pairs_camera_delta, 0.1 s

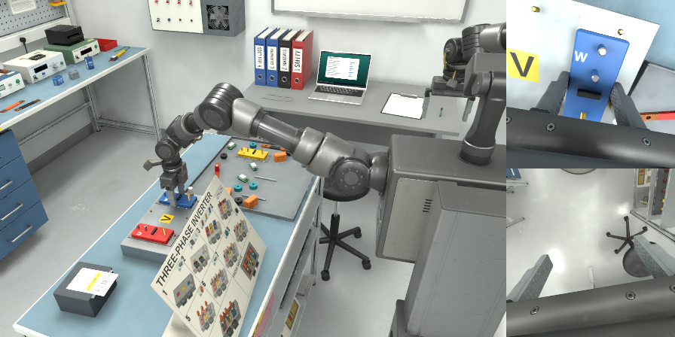R 608 -169 1275, 3 83 55, -97 -12 23, 110. L -266 102 1410, 2 83 55, 29 -53 79, 56. Base. Camera 928, -3 -83 -55

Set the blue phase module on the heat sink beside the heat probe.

R: position x=-1 y=+0 z=+1 rotation rx=+0.0 ry=+0.0 rz=+0.0 | L: position x=+0 y=+1 z=+1 rotation rx=-0.1 ry=+0.0 rz=+0.0 grip=+11 | base forward=+0 left=+0 turn_left=+0.0
